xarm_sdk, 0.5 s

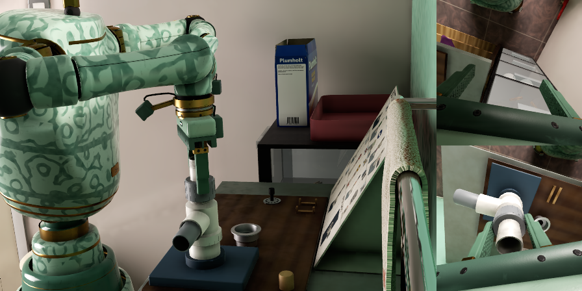R 446 -404 184, -1 0 -100, -37 93 0, 51. L 364 191 153, 0 0 -100, 0 100 0, 110. Base. Camera 634 -1375 514, -15 95 -26, 99 14 -6
right.set_servo_cartesian([446.2, -403.7, 184.2, 180.0, -0.3, -158.6])
right.set_gripper_position(396)
left.set_servo_cartesian([364.1, 191.4, 153.4, -179.9, 0.1, -180.0])
left.set_gripper_position(850)
base.move(0.0, 0.0, 0.0)

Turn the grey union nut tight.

right.set_servo_cartesian([446.1, -403.7, 184.6, 179.9, -0.3, -169.3])
right.set_gripper_position(358)
left.set_servo_cartesian([364.2, 191.4, 153.4, -180.0, 0.0, -180.0])
base.move(0.1, 0.0, 0.0)
